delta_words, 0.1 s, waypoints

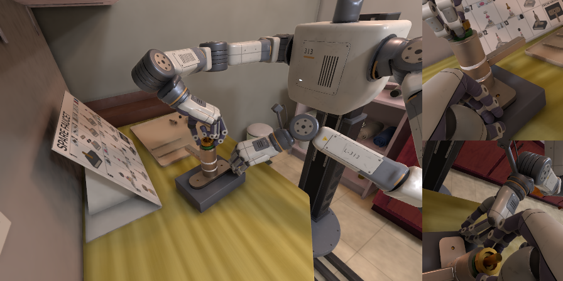R -27 288 454, 0 100 0, 100 0 3, 31, tips 15 23 125, 24 69 126, 6 68 126, -10 40 66, -21 39 59. L 62 402 486, -35 89 30, 92 26 30, 5, tips 15 -37 124, 21 -57 125, 4 -57 126, -13 -57 122, -28 -59 109. Base. Camera 1314, -3 54 84, 100 6 0

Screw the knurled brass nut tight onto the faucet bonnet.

R left 1 near 1 cw 30 close 20t504534488i498485496m499486494r500500497l500500498 L down 6 near 1 tipaway 1 tipright 1 open 1t500500501i500500500m500500500r499498502l500500500 B500500500
